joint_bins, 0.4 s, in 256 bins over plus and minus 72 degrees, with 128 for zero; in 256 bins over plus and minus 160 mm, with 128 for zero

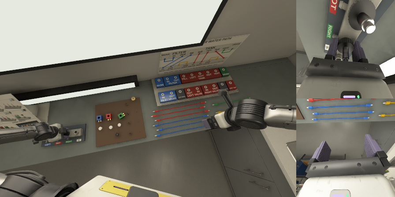R joints -46 139 18 135 84 -37 46, 370 -268 331, 7 5 -100, 52 -85 -1, 94. L joints -39 91 -34 104 53 -22 160, 150 563 64, 0 0 -100, 86 51 0, 41. Torso joints 614. Base. Head 12 69. Camera 215 12 837, 36 8 -93, 21 -98 0

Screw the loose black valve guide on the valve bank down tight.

128 128 128 128 128 128 128 255 128 128 128 128 126 128 53 89 128 128 128 128 128 128
